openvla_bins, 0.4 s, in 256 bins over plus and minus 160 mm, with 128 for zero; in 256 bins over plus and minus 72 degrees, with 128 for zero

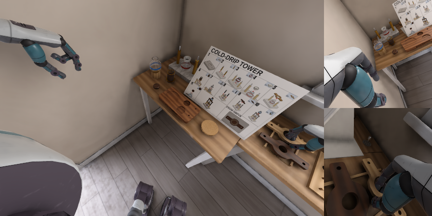R 632 165 524, -1 55 83, 19 -82 54, 14, tips 22 41 153, 30 75 154, 6 76 154. L -354 -145 411, 0 55 84, -66 63 -41, 22, tips 21 -29 154, 22 -87 155, 9 -55 93. Base. Camera 556, 0 -55 -83

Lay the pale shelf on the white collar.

128 104 92 128 128 128 0 128 127 128 128 128 128 128 127 128 128 128 128 128 128 128 46 128 128 128 128 128 128 128 128 128 128 128 128
